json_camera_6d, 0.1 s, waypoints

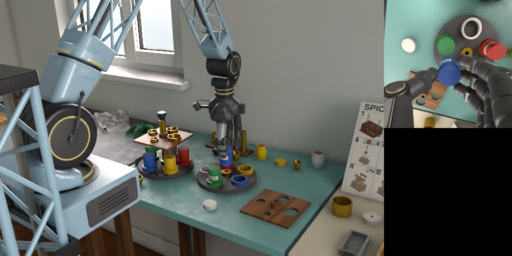R 110 62 1375, 5 93 37, 30 -37 88, 38, tips 0 -30 176, 30 25 177, 0 32 179, -30 23 177. Camera 713, -5 -93 -36
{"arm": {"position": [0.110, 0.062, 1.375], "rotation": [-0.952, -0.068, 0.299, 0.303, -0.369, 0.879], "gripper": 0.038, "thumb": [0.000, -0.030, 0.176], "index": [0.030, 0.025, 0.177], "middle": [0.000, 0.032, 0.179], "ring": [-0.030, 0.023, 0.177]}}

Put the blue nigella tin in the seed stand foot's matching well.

{"arm": {"position": [0.146, 0.082, 1.385], "rotation": [-0.984, -0.015, 0.176, 0.168, -0.383, 0.908], "gripper": 0.023, "thumb": [0.000, -0.020, 0.174], "index": [0.030, 0.022, 0.177], "middle": [0.000, 0.019, 0.176], "ring": [-0.030, 0.021, 0.177]}}
